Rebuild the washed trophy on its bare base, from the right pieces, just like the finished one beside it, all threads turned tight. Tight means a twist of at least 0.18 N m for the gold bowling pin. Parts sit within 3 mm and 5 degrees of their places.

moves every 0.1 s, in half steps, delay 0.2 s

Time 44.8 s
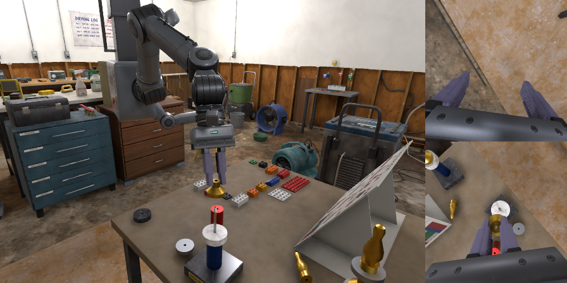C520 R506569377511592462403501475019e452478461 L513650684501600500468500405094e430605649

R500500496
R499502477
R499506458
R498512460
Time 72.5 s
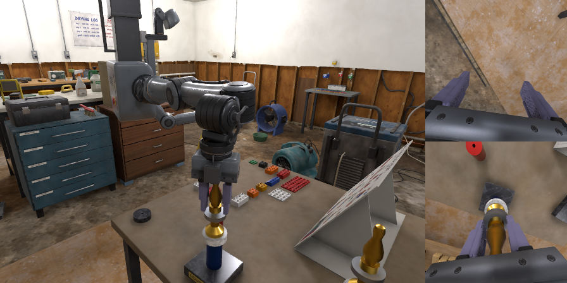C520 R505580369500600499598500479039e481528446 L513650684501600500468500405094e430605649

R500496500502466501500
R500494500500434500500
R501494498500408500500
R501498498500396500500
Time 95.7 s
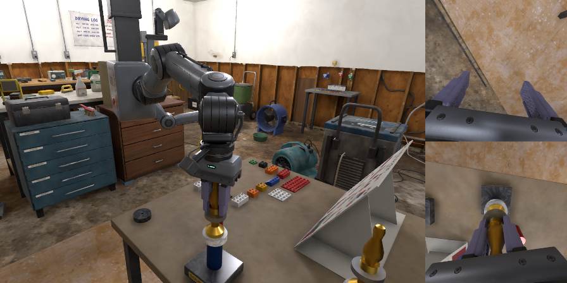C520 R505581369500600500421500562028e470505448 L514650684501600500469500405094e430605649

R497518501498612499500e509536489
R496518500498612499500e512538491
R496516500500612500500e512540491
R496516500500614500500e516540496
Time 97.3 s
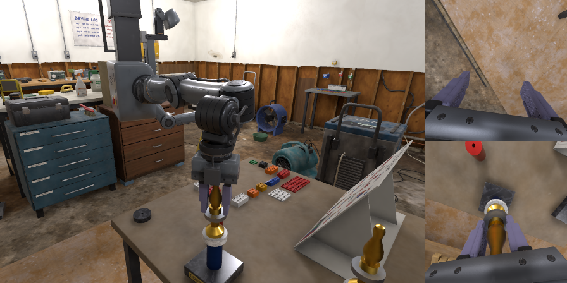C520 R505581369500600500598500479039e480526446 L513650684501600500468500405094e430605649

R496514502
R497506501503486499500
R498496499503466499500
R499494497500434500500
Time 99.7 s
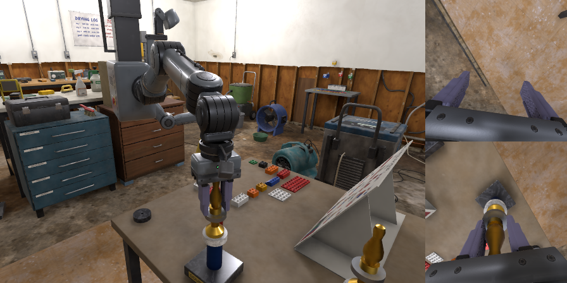C520 R505580369500600500415500447039e470502449 L513650684501600500468500405094e430605649

R500500500501394498500
R500500500501394498500
R500502500500394500500e500522488
R500500500500394500500
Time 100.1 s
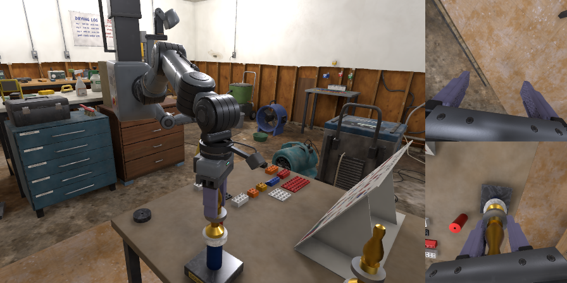C520 R505580369500600500481500402039e470504448 L513650684501600500468500405094e430605649

R502500501500394500500
R500500500500394500500
R500500500502394501500
R499502502503394499500
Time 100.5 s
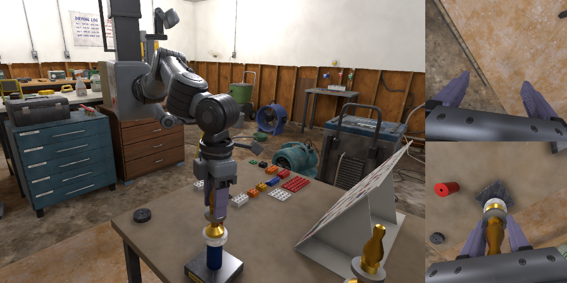C520 R505580368500600499558499419039e469509445 L513650684501600500468500405094e430605649

R500502500501398498500
R500500500500412500500
R502500501500432500500
R502500501500462500500
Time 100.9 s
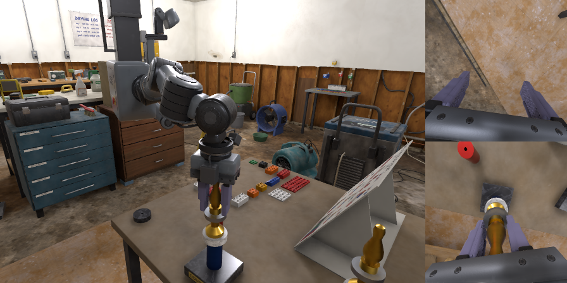C520 R505580369500600500598500480039e467516442 L513650684501600500468500405094e430605649

hold
hold
hold
R498514503
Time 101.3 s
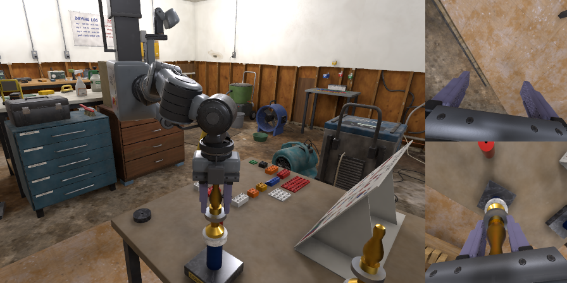C520 R505580369500600500600500497039e467517442 L513650684501600500468500405094e430605649

R496524507500500500477
R496522507
hold
hold
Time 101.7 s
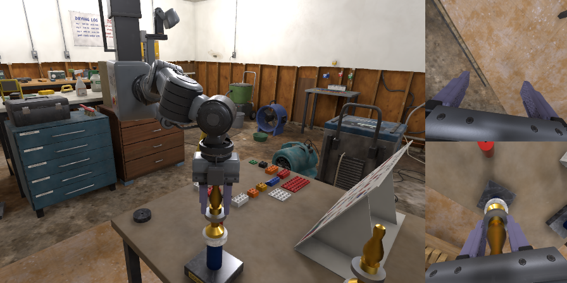C520 R505581369500600499600500497038e468517442 L514650683501600500468500405094e430605649

hold
hold
R496522507503506502500
R496524507503538502500
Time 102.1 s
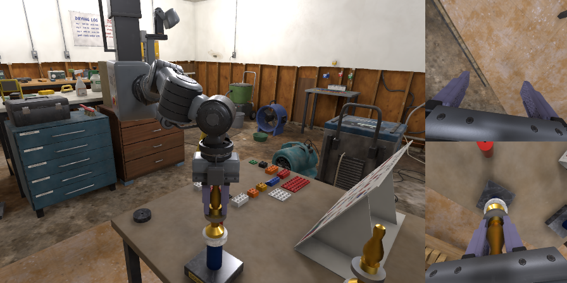C520 R505581369501600499600499497027e467517442 L514650683501600500468500405094e430605649

R496524507502574501500
R496522507502596501500
R496522507503606502500
R496522507503612499500
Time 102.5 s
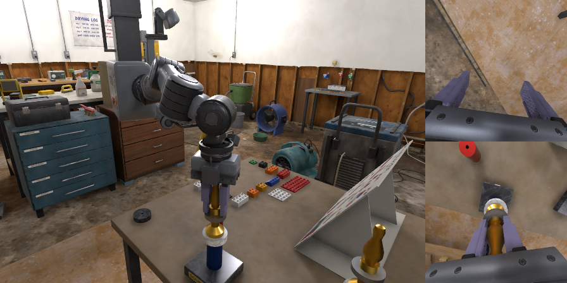C520 R505581369500600499583499444027e469513444 L513650683501600500468500405094e430605649

R496522507503614499500
R499522506503612499500
R499522506503612499500
R500522504501612498500
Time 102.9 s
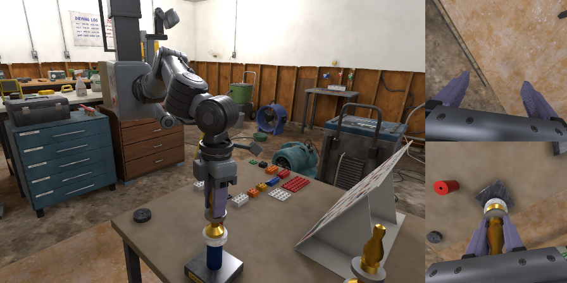C520 R505581369499600499524499403027e471506447 L513650683501600500468500405094e430605649

R500522504501612498500
R498522503501612498500
R498522503501614498500
R499522502499614497500
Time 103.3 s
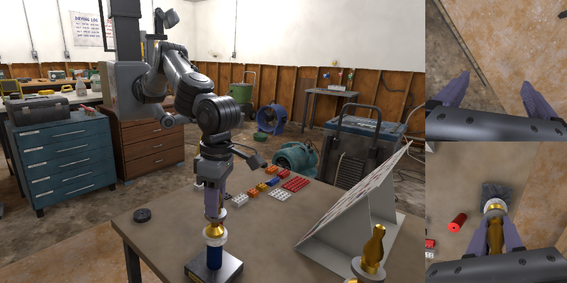C520 R505581369499600500436499423027e471502449 L513650684501600500469500405094e430605649

R499522502499612497500
R499522502499612497500
R497522501498612499500
R497522501498612499500
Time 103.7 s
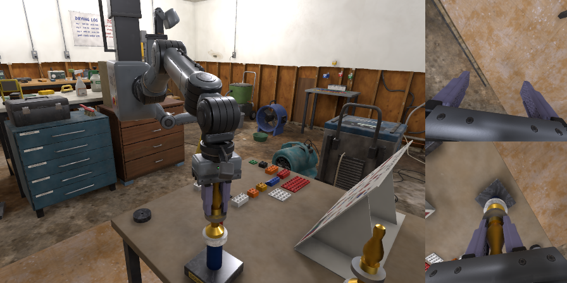C520 R505581369499600501401499486027e470502449 L513650684501600500469500405094e430605649

R497522501498612499500
R496522500498612499500
R495522501497612501500
R495522501497612501500
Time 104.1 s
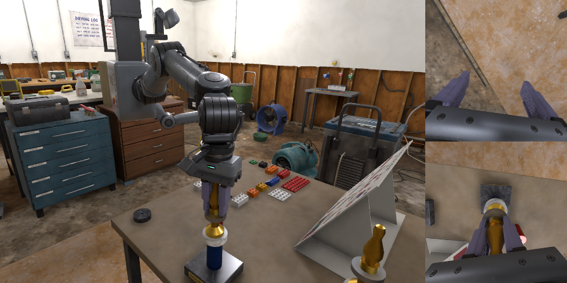C520 R505581369500600501423499564027e470504448 L514650684501600500469500405094e430605649

R495522501497612501500e499518493
R495522501497614501500
R494522503499614502500
R494522503499612502500
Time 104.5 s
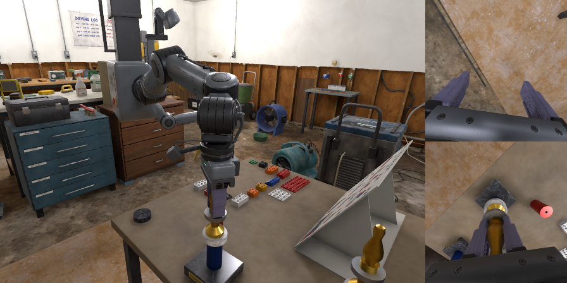C520 R506581369501600501496499600027e471508446 L514650683501600500468500405094e430605649

R494522503499612502500
R493522505499612502500
R493522505501612503500
R494522506501612503500
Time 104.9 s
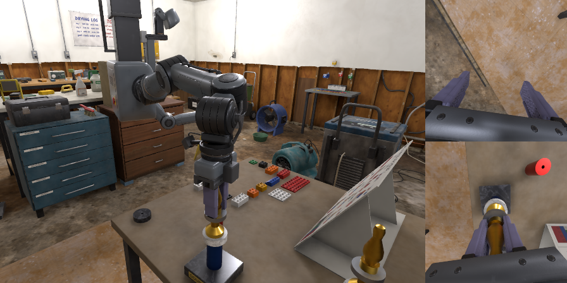C520 R505581369501600500571499570027e475516446 L514650683501600500468500405094e430605649

R494522506501612503500
R494522506501604503500
R494522506502590501500
R496522507502556501500
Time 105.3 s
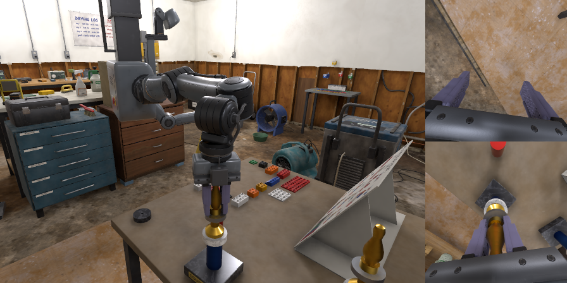C520 R505581369501600499600499498028e479523446 L513650683501600500468500405094e430605649

hold
R496522507502506501500
hold
R498504503500500500500
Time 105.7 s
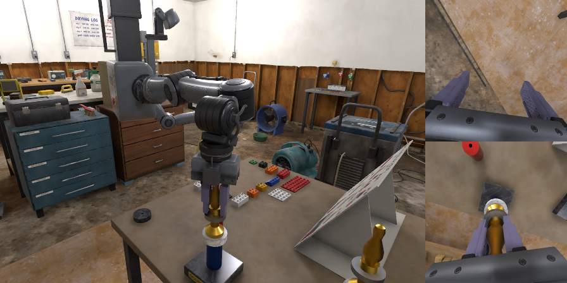C520 R505581369501600499597499475027e479524446 L513650683501600500468500405094e430605649

hold
hold
hold
R500500500500500500500
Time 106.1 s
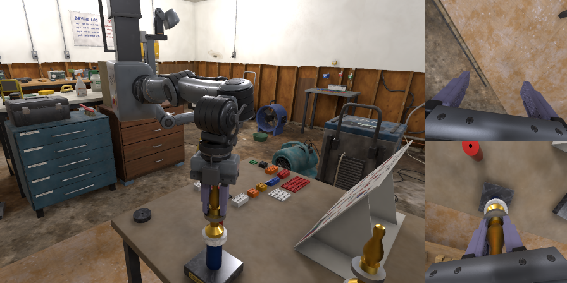C520 R505581369501600499597499474027e479524446 L513650684501600500468500405094e430605649

hold
hold
hold
R499500502500500500512
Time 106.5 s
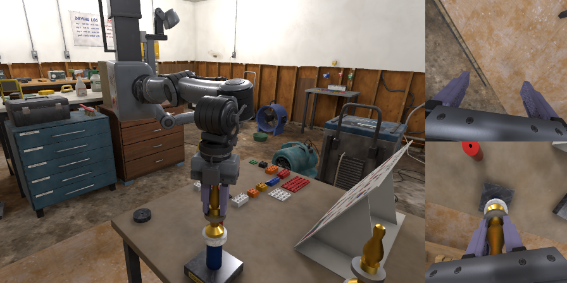C520 R505581369501600499597499474027e479524446 L513650684501600500468500405094e430605649

hold
hold
hold
hold
hold
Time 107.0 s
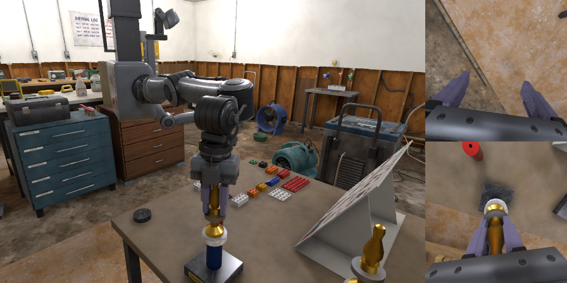C520 R505581369501600499597499474037e479524446 L513650684501600500468500405094e430605649

hold
R501498498502502501500
R501494498
R501494498502486501500
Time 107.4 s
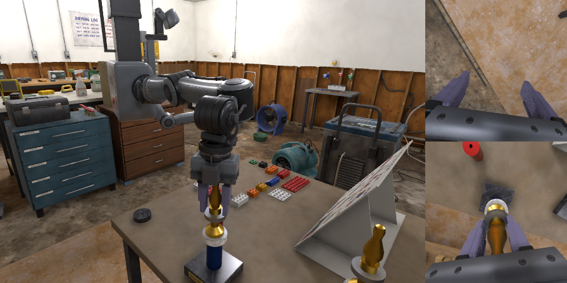C520 R505581369500600500597499474039e479524446 L513650684501600500468500405094e430605649

R500498500500460500500
R500500500500434500500
R500500500500414500500
R500500500500404500500
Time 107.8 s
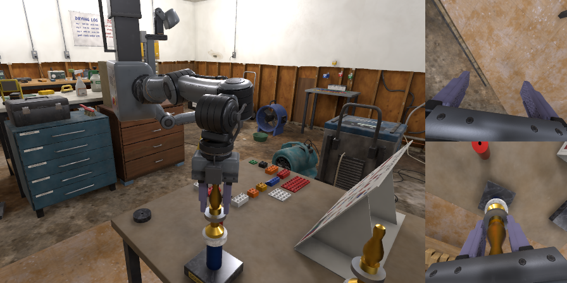C520 R505580369500600500600500502039e479522446 L513650684501600500468500405094e430605649

R500500500500400500500
R500500500500400500500
R500500500500400500500
R500500500500410500500
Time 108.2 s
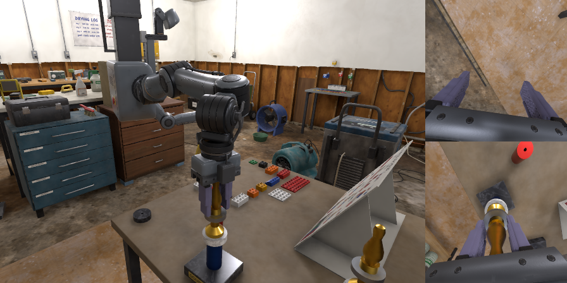C520 R505580369500600500572500569039e475515446 L513650684501600500468500405094e430605649

R500500500500428500500
R500500500500454500500
R500500500500480500500
hold
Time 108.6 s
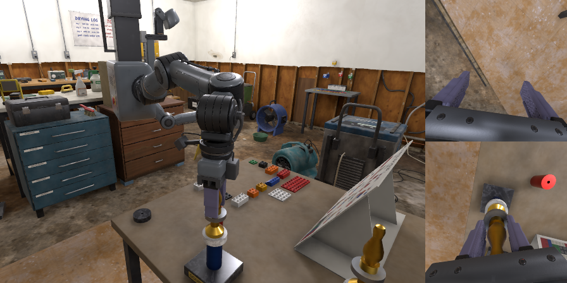C520 R505580369500600500526500597039e473510446 L513650684501600500468500405094e430605649

hold
R499514502
R497526505500500500477
R499522506
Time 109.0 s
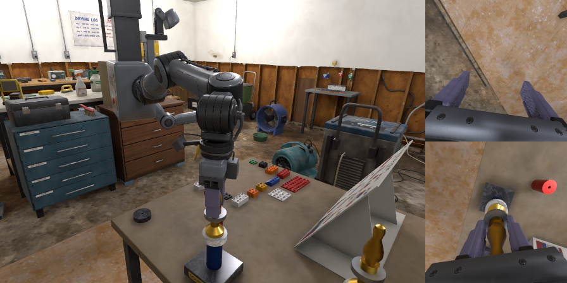C520 R505581369500600500524500597039e472510446 L513650684501600500468500405094e430605649

hold
hold
hold
hold
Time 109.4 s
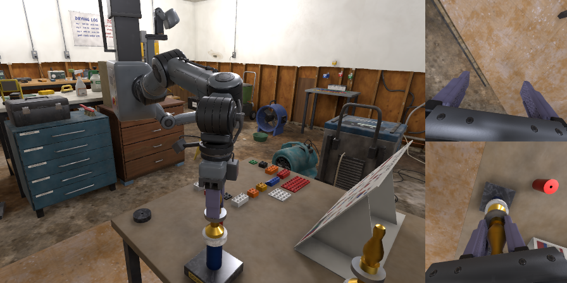C520 R505581369501600500524500597028e472510446 L513650683501600500468500405094e430605649

R497522505499504502500
R495522504499526502500
R497522505500552500500
R498522503500578500500e511526497
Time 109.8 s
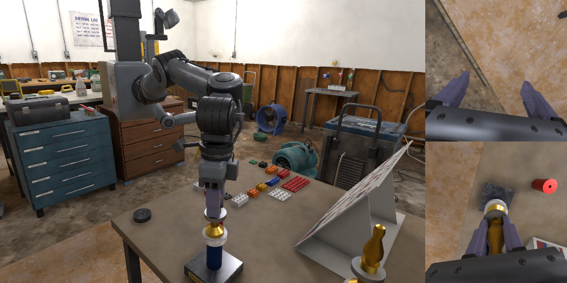C520 R505581369500600500530500595028e472510446 L513650683501600500468500405094e430605649

R497522505502596501500e516538496
R497522505502604501500e519544495
R498522503502604501500e522544498
R497522505502604501500
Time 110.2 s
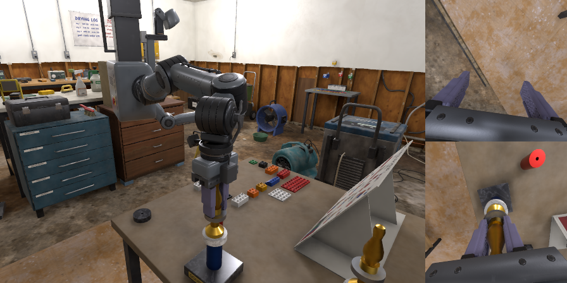C520 R505581369501600499582499558028e475516446 L513650683501600500469500405094e430605649

R497522505502602501500
R497522505503588502500
R497522505503570502500
R497522505502542501500
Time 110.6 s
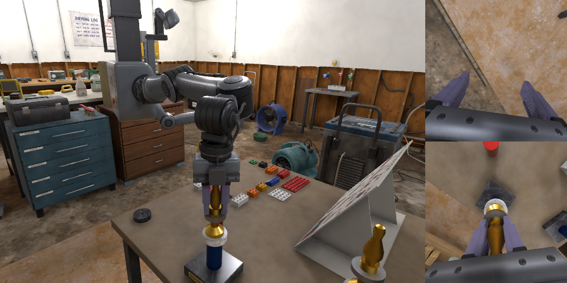C520 R505581369501600499600499491028e478522446 L513650683501600500468500405094e430605649

hold
hold
R498504503500500500500
hold
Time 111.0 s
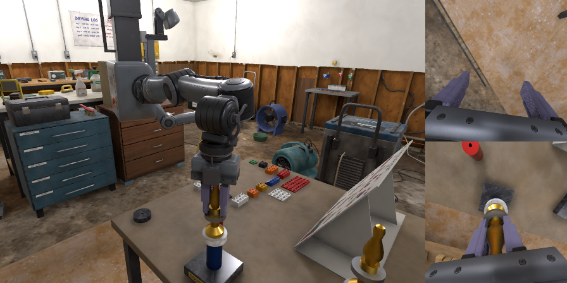C520 R505581369500600499597500474028e479523446 L513650683501600500468500405094e430605649

hold
hold
R499500502
hold
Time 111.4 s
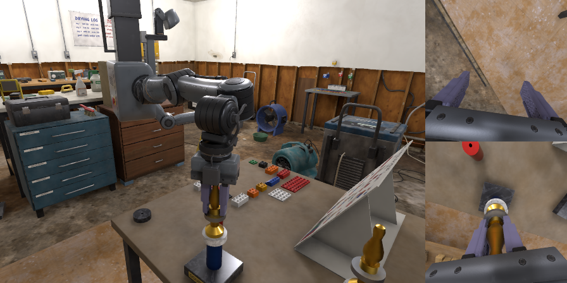C520 R505581369500600499597499475027e479523446 L513650684501600500468500405094e430605649

hold
hold
R499500502500500500527
hold
hold
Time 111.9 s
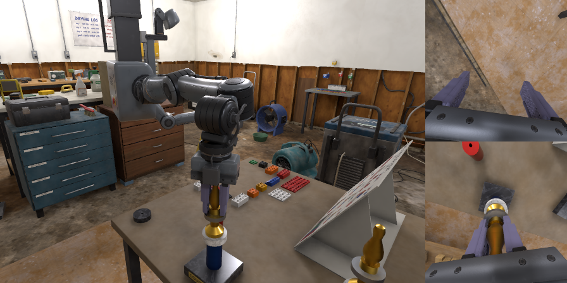C520 R505581369500600499597499475027e479523446 L513650684501600500468500405094e430605649

hold
R500500500
hold
hold
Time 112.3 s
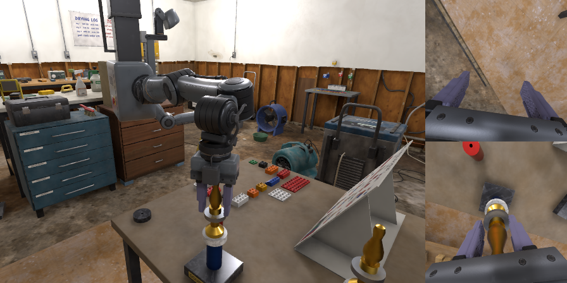C520 R505581369500600499597499475054e479523446 L513650684501600500468500405094e430605649

R500492500502502501500
R501478498502504501500
R501448498502502501500
R501414498
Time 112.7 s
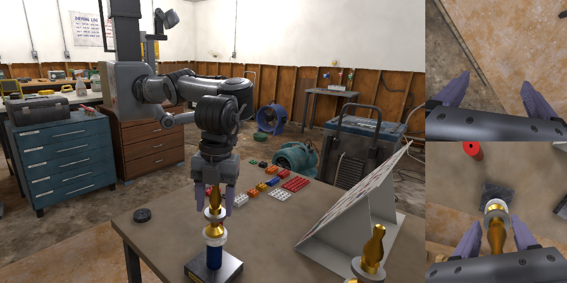C520 R505580369500600500596500474054e479522446 L513650684501600500468500405094e430605649

R499394502
R497392510500500500539
R487406532
R473428560
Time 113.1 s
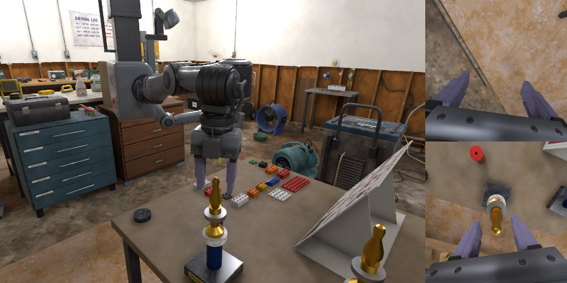C520 R505561369500600500596500473054e479513449 L513650684501600500468500405094e430605649

R466454575501500498500e465396538
R467476578e431402525
R466484575e395408514
R469484567501500503500e387422516
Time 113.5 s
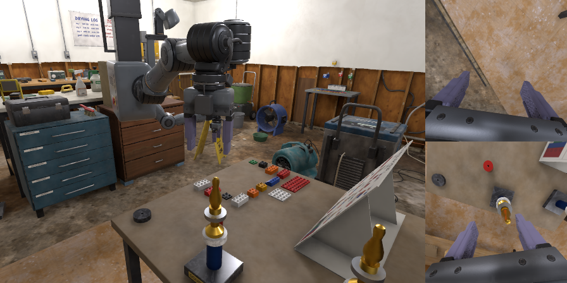C520 R499547382501600500596499473084e470492455 L513650684501600500468500405094e430605649

R474488559e406442520
R484494539e446468518
R493498517
hold
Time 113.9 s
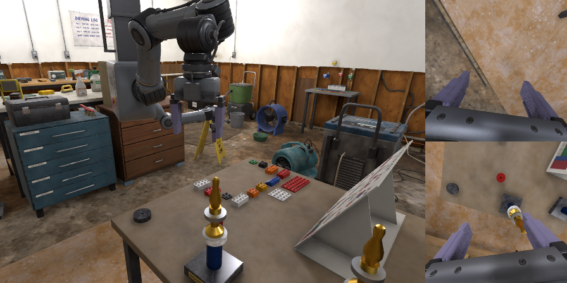C520 R493544395500600500596500473093e450479459 L513650684501600500468500405094e430605649

hold
hold
hold
hold
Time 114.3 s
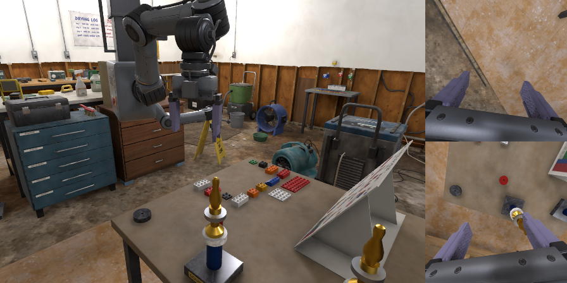C520 R493544396500600500596500473093e450479459 L513650684501600500468500405094e430605649

hold
hold
hold
hold
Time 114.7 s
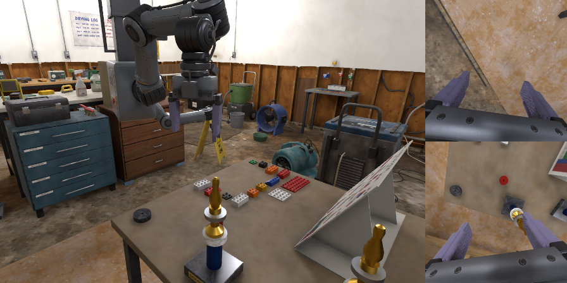C520 R493544396500600500596500473093e450479459 L513650684501600500468500405094e430605649

hold
hold
hold
hold
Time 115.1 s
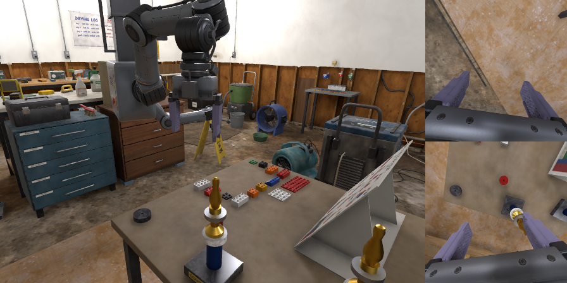C520 R493544396500600500596500473093e450479459 L513650684501600500468500405094e430605649

done
